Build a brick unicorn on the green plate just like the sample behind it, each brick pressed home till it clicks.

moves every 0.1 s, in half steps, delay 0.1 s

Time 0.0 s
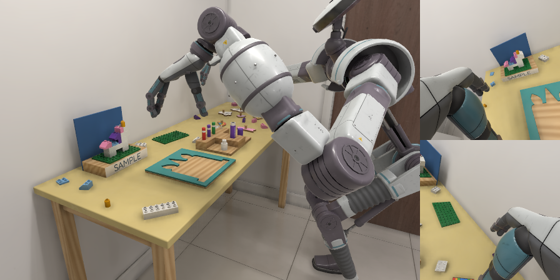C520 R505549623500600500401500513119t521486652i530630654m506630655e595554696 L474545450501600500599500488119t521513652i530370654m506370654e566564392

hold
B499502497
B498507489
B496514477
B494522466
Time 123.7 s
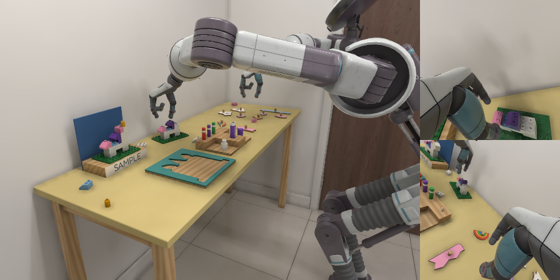C520 R550565622500600500402500517027t521525654i522590655m509555593e677506675 L440578567501599511600500491029t521476653i522408654m509446592e499499449

L476500467508432501500e499496520
L476502467508432503500e498496528
L476502465508434503500e496504530
L478506467507434505500e495508536
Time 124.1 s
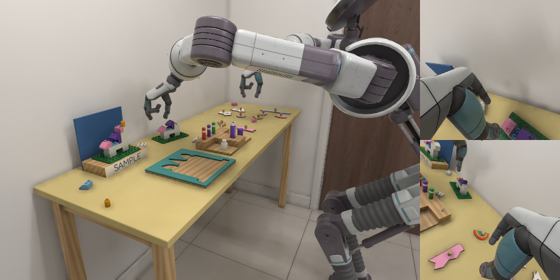C520 R550565622500600500402500517027t521525654i522590655m509555593e677506675 L435578560493598517593500536028t521476653i522408654m509446593e499498453

L476512467507432505500e495512542
L476518469505432507500e497512542
L476524469505434507500e494520548
L478532469505434509500e493528552
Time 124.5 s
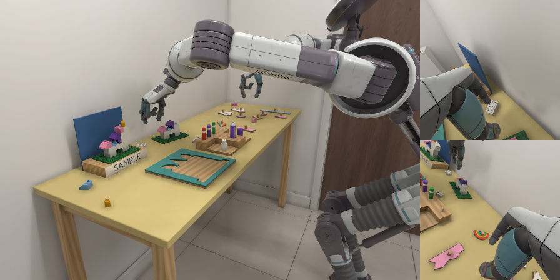C520 R550565622500600500402500517027t521525654i522590655m509555593e677506675 L430580553482597517567500574028t521476653i522408654m509446593e498500459

L478536471505432509500e495530556
L478546469501432508500e496538560
L475544473501434508500e496544562
L479546475501440508500e499544554
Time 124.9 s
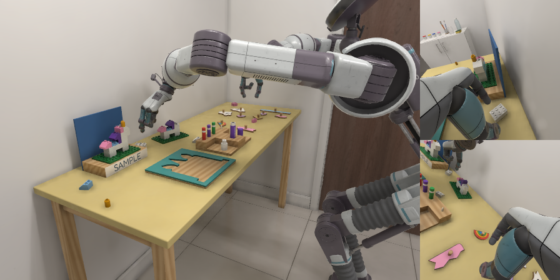C520 R550565622500600500402500517027t521525654i522590655m509555593e677506675 L425587547470595509527500596028t521476653i522408654m509446593e497506469

L486552482499458506500
L491544491499478504500
L499534496
L500512500500498502500
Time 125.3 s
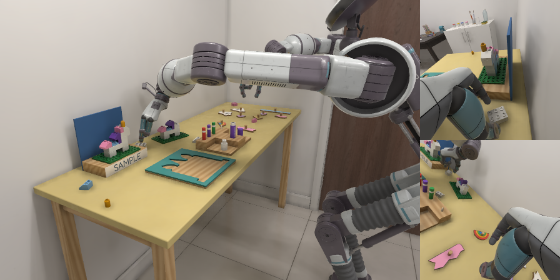C520 R550565622500600500402500517027t521525654i522590655m509555593e677506675 L422597543465594501501500600028t521476653i522408654m509446593e497514477

hold
L500498500
hold
L496510498t500497500i500503500
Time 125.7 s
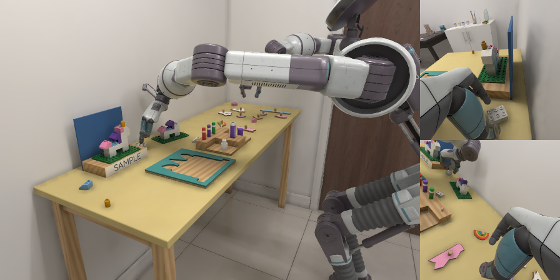C520 R550565622500600500402500517027t521525654i522590655m509555593e677506675 L422597543465594500501500600028t521476653i522408654m509446593e497515478

L493526493m500500499
L491538491t501488498i501511498m500500497
L493538493t500499500i500501500m499500500
L496528498t500496500i500504500m499500500e499512506
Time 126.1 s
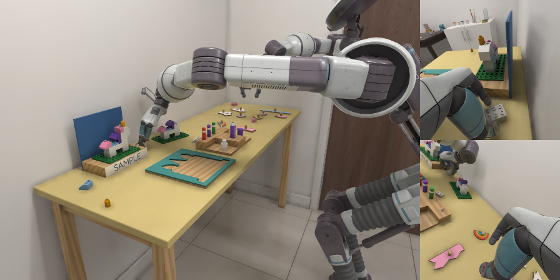C520 R550565622500600500402500517027t521525654i522590655m509555593e677506675 L421602542465594500501500600018t522469652i523415653m509446591e496518478

L500514500t499505501i499496501m500500502e499502506
Lt500503501
Lt500504501
hold
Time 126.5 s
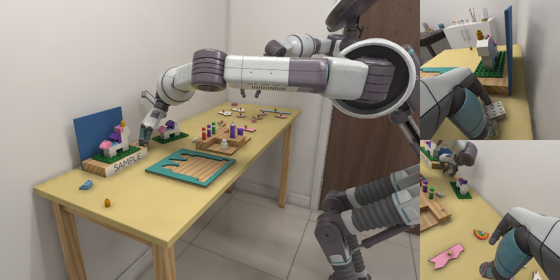C520 R550565622500600500402500517027t521525654i522590655m509555593e677507675 L421605542465594500501500600023t521472653i522412655m509446593e496519479

Lt500498500i500501500
Lt500494500i500504500
hold
Lt500495500i501504500
Lt500496500i501504500
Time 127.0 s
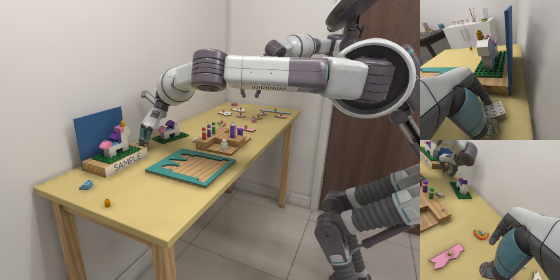C520 R550565622500600500402500517027t521525654i522590655m509555593e677507675 L421605542465594500501500600017t522468653i522415655m509446593e496519478

Lt500496500i501504500
Lt500500499i499500500
Lt500495499i500505499m500500499
Lt500490497i501510497m500501496
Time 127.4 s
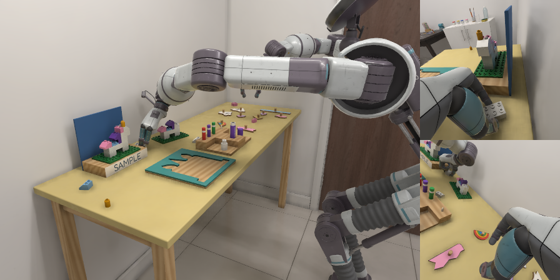C520 R550565622500600500402500517027t521525654i522590655m509555593e677507675 L421605542465594500501500600015t522466653i523416655m509446593e496519478

Li501509498
L500496500t500495499i500504499m500500496
L500474500m500500496
L502448502500504500500m500500496
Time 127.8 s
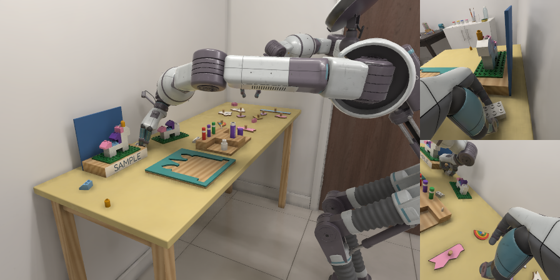C520 R550565622500600500402500517027t521525654i522590655m509555593e677507675 L421605542465594500501500600013t521465653i523417654m509446588e496519478

L511430511500522500500t501495499i501505499m500500496
L522428521500542500500e502440452
L529432528500558500500m500500496e503434442
L530436532500564500500t501493499i501507499
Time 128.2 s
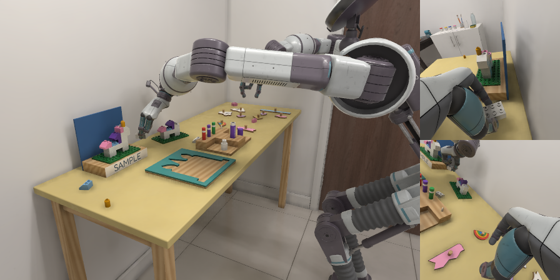C520 R550565622500600500402500517027t521525654i522590655m509555593e677506675 L423591545465593507520500598013t521465653i523417654m509446584e496512473

L532444532500564498500t501491498i501508498m500499497
L530448534500564498500t501490498i501510498e508460435
L530458536500564500500t501489497i501511497m500499498e508470440
L530466536500566500500t501488497i501512497m500499499e508478440
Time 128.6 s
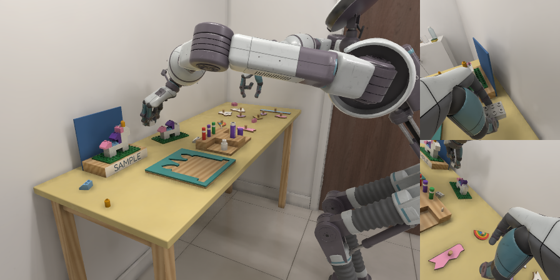C520 R550565622500600500402500517027t521525654i522590655m509555593e678507675 L430580552472594521561500580013t521465653i523418655m509445580e498501460

L528474536502566500500i502512497m500499499e508486437
L528486534502566498500e507494442
L528494536502564498500e507500446
L527498538502564498500e506504450
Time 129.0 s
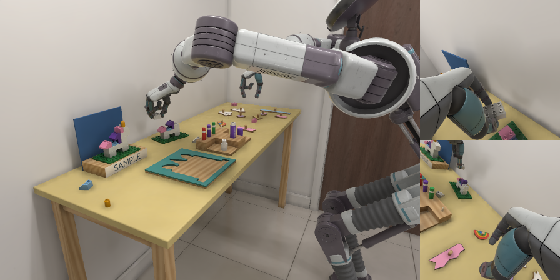C520 R550565622500600500402500517027t521525654i522590655m509555593e677506675 L436576560484594531589501545013t521465653i523418654m509444579e499498449

L527502538502566500500e503514458
L527504538502566500500e503516464
L525504538502566498500e502516472
L525506538502566498500e501516480
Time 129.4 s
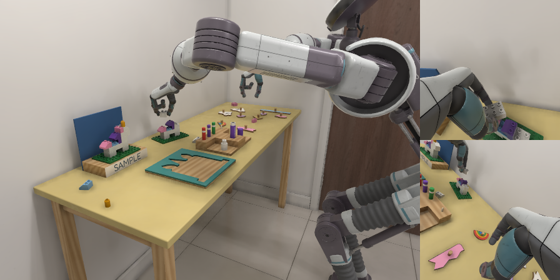C520 R550565622500600500402500517027t521525654i522590655m509555593e678506675 L442576568499594534600501501013t521465653i523418654m509444579e500499442

L525508540502566498500e499514490
L525510540502564498500e496518501
Re502496500 L525510540502562498500e495520509
L523510539502562498500e492530515
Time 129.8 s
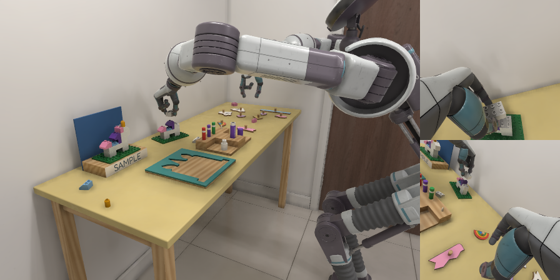C520 R550565622500600500402500517027t521525654i522590655m509555593e677506675 L449577576514594531590500457013t521465653i523418654m509444579e500502440

L520524533502554498500e490542519
L515532528502542498500e489546521
L510542515502524498500e492538515
L503542506t501490498i501510498
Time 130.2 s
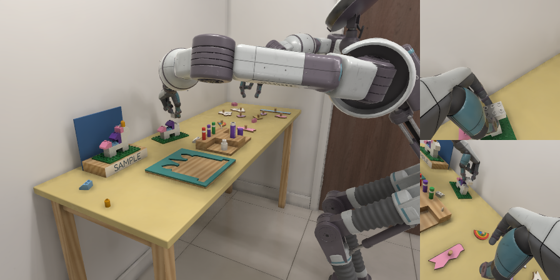C520 R550565622500600500402500517027t521525654i522590655m509555593e677506675 L453582582524594524571500429013t521465653i523418654m509444579e498508444

L500526502t501495499i500506499
Lt501496499i500504499
hold
Lm500500501
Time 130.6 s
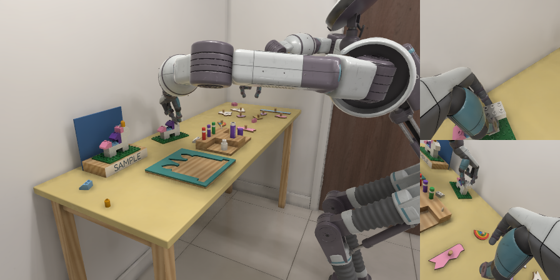C520 R550565622500600500402500517027t521525654i522590655m509555593e677506675 L453586582525594525570501428014t522465653i523417655m509444579e498512445

hold
L498502498
L497504496500498498500
L495504495500496498500
L493504495502496498500
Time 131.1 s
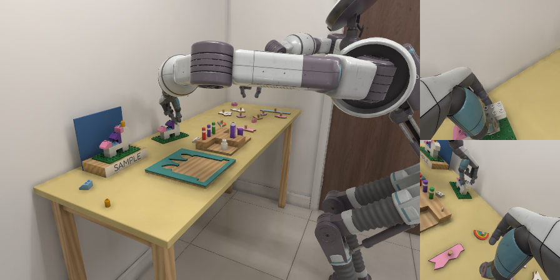C520 R550565622500600500402500517027t521525654i522590655m509555593e677506675 L453587582525593525570500429014t522465653i523417655m509444580e498512445

L495504495
L497506496500498498500
L498506500
L498506502
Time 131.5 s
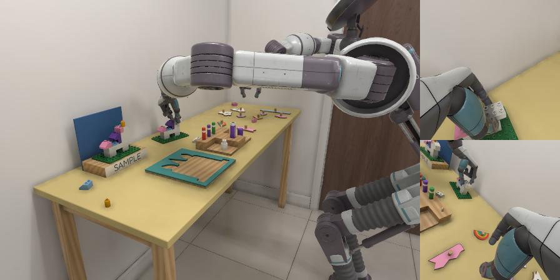C520 R550565622500600500402500517027t521525654i522590655m509555593e677506675 L452588581526593526572500430014t522465653i523417655m509444580e498513444

hold
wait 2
L500506500t501494499i501506499
L502510502t501490498i502511498
L502514502t501489497i502512497
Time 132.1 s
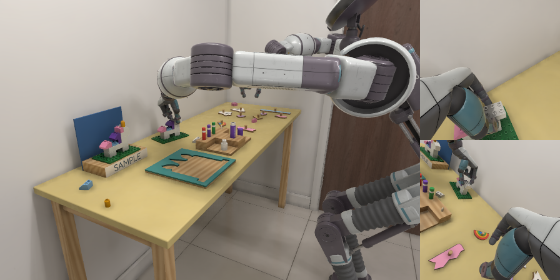C520 R550565622500600500402500517027t521525654i522590655m509555593e677506675 L452588581526593526572500430014t522465653i523417655m509444580e498513444

L502518502t501486496i502514496
L502520502500500500500t501483495i502517495m500500499
L502522500t502480494i503519494
L502520500t502477493i503521493
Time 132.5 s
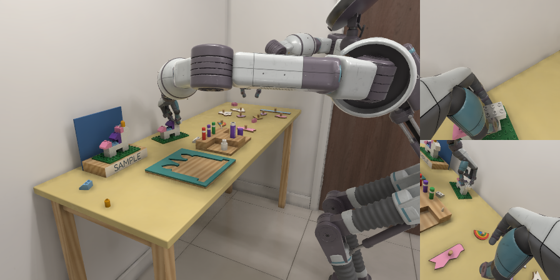C520 R550565622500600500402500517027t521525654i522590655m509555593e677506675 L452589582525593527572500430013t522465652i523419654m509444579e498514445

Lt502474492i504524492
Lt502473492i504525492
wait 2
R499500506500514500500t500499500i500501500 L502510502t501486497i502513497
R503500508500530498500 L500504500t500501500i500501500
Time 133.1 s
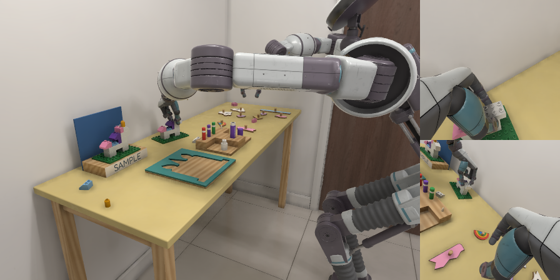C520 R550565622500600500402500517027t521525654i522590655m509555593e677506675 L452590581525593527572501430012t522464652i523419654m509444579e498515444

R507500511500548498500 L500504500i500500499
R508498513500558498500 L500502500i500499500
R508498515500562500500 Lt500500499
R508498515502564500500 L502494500t500501500i500499500e499490504
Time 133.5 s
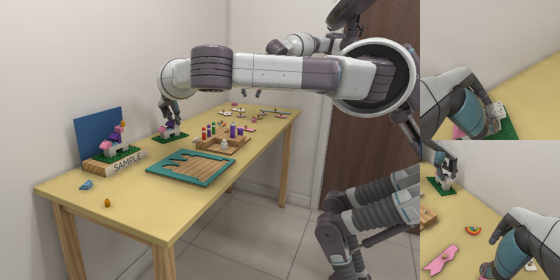C520 R552565624500600499411500545028t521525654i522591655m509555593e674504675 L452590582526593526572500430015t522467653i523417654m509444579e498515444

R510498515502564498500e444474495 L500472500t500505500i499496500m500500501e502482500
R510498513502564498500e440468494 L501444494500500502500t500508501i499492500m500501506e504470486
R510498513500566498500e437470492 L502422466496498503500m500502509e513458465
R510500513500566498500e435478492 L506418436493496507500i500497500m500502509e520450442
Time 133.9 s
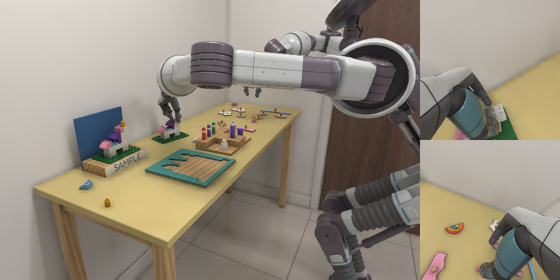C520 R553564627499600499438500578028t521525654i522591655m509555593e665500674 L452585581525593526572500430022t522471653i522412654m509445581e498511444

R510504515501566496500e435482492 L509422416491496509500m500500507e526452425
R508508513502564496500e435486490 L510430408489496511500m500499505e526458421
R508518515502564496500e437492490 L511442401487496510500e531466417
R510530515502564498500e440502492 L510454394487496510500e535476418
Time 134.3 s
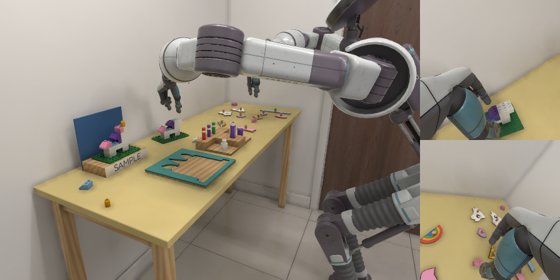C520 R555565630499600499479501598028t521525654i522591655m509555593e653497672 L453569566519596522574501432027t522475653i522409654m509446591e503502430

R510546515500566498500e442508493 L510472388487496510500e537486416
R510558513501566496500e441494488 L513488387485496510500e538510412
R508570515501566496500e443494487 L513504385485494510500e535530414
R508578515500564498500e447490485 L509510384485494510500
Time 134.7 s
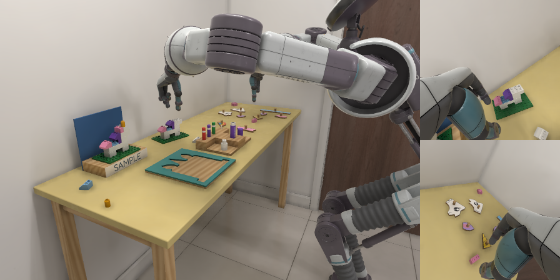C520 R557573633499600499523501597028t521525654i522591655m509555593e643497671 L455562544510599514576501435027t522475653i522409654m509445592e510499412

R508584513500560498500e451510490 L509516386485494510500
R510580513500554498500e458524495 L511516397485496510500e541532429
R507572509500538498500e472534500 L509516416487496508500e534540440
R503554506500518500500e482528500 L506514440489498505500
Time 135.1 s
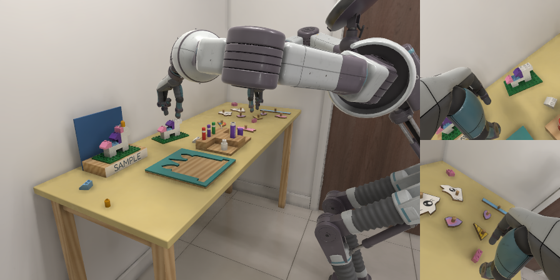C520 R559588636500600500561500579028t521525654i522591655m509555593e633499669 L457565521502600505578501438027t522475653i522409654m509445592e519506395

R502530500500506500500 L502508468
R502510500 L502502488
R500500500
hold
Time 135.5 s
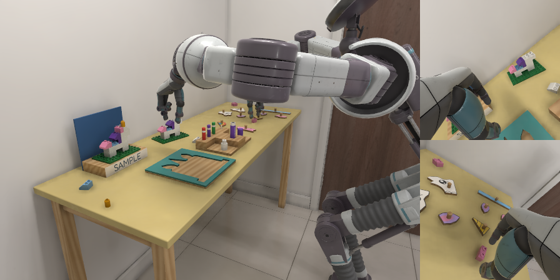C520 R560596637500600500568500574028t521525654i522591655m509555593e631503669 L458566513500600500579500439027t522475653i522409654m509445592e523510390

hold
R499518508t500503500i500497500
R500534514500498500500
R502544514
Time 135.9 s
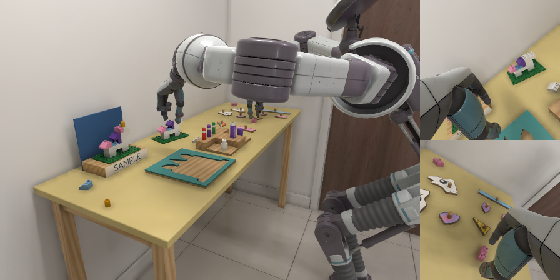C520 R559598638500600500567500574026t521526654i522590655m509555593e631503669 L458566513500600500579500439027t522475653i522409654m509445592e522509390

R501536508
R502522502
hold
hold
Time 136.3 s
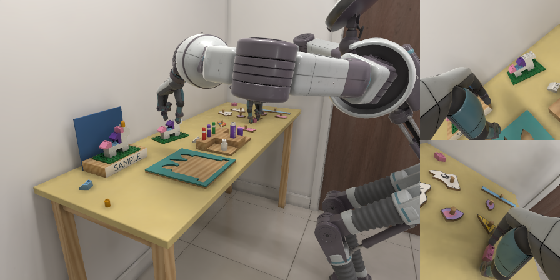C520 R560604639500600500567500574024t521527654i522589655m509555593e631507669 L458566513500600500579500439027t522475653i522409654m509445592e522510390

hold
R500502500
hold
Ri500500499
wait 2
R500502500
hold
Rt500499499
hold
Rt500505500i500499501
Rt500504500i500497500
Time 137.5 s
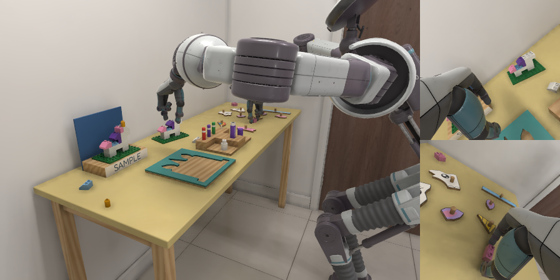C520 R560604639500600500567500574024t521527653i522588654m509555593e631507669 L458566513500600500579500439027t522475653i522409654m509445592e522510390

Rt500504500i500497500
Rt500504500i501495500
Rt500504500
Rt500504500i501495500
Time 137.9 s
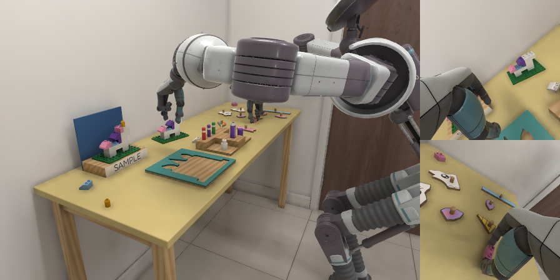C520 R560604639500600500567500574018t521532653i522587655m509555593e631507669 L458566513500600500579500439027t522475653i522409654m509445592e522510390

Rt500504500i500495500
Rt500499500i500498500
Rt500503499i500494499m500500499
Rt501509497i502489497m500499496
Rt501514496i502486496
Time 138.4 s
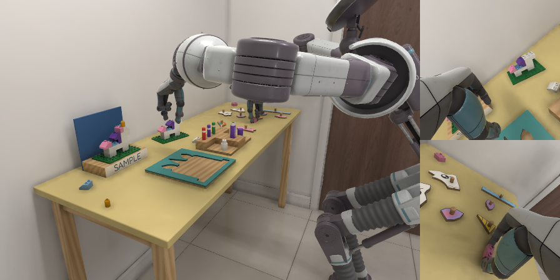C520 R560604639500600500567500574015t521534653i523584655m509555593e631507669 L458566513500600500579500439027t522475653i522409654m509445592e522510390

Rm500500496
R498488500i502487497m500500496
R498462500m500500496e510474499
R483438492500494500500m500500496
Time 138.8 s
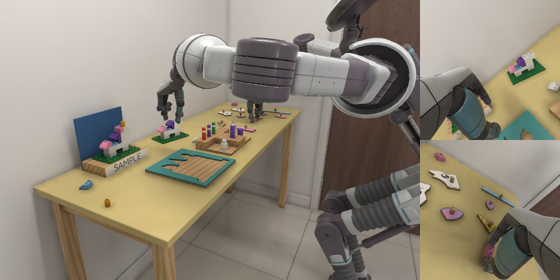C520 R560603639500600500567500574012t521536652i523583654m509554588e631507669 L458566513500600500579500439027t522475653i522409654m509445592e522510390

R455430476500482500500
R430436463500472500500m500500496
R413440455500466500500
R411444454500466500500m500500496e438462466
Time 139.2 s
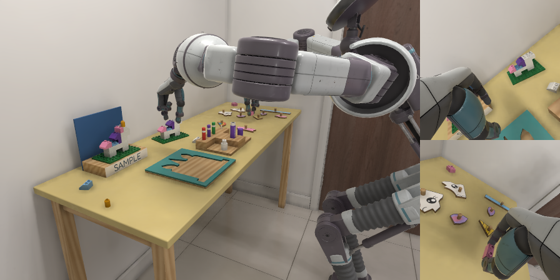C520 R552591635500600500559500581012t521536652i523583655m509554583e627500667 L458566513500600500579500439027t522475653i522409654m509445592e522509390

R409444452500464500500e436462462
R409446452500464502500m500501498e441462460
R408452450500462502500
R404460449500462502500
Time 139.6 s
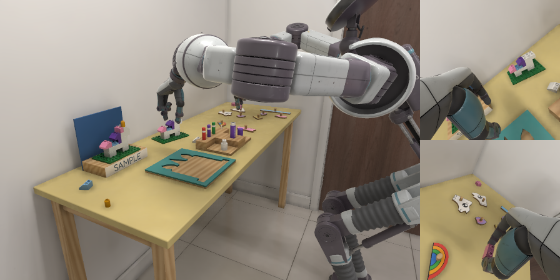C520 R534580625501600500537500593012t521536652i523583655m509555579e614492659 L458567513500600500579500439027t522475653i522409654m509445592e522510390

R402472447500460502500
R400482447500460502500
R400492447500460502500
R398498447500460502500e443496456
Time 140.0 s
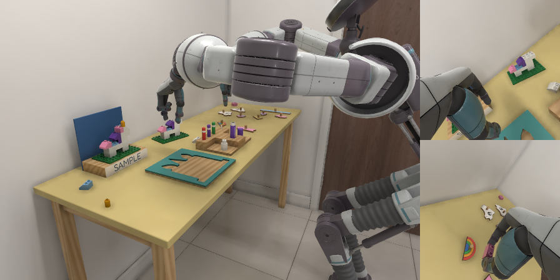C520 R515573615501600500511500599012t521536652i523583655m509555579e602489650 L458566513500600500579500439027t522475653i522409654m509445592e522509390

R398500447500458502500
R398502447499458504500
R398506447499460504500
R400510449499460504500
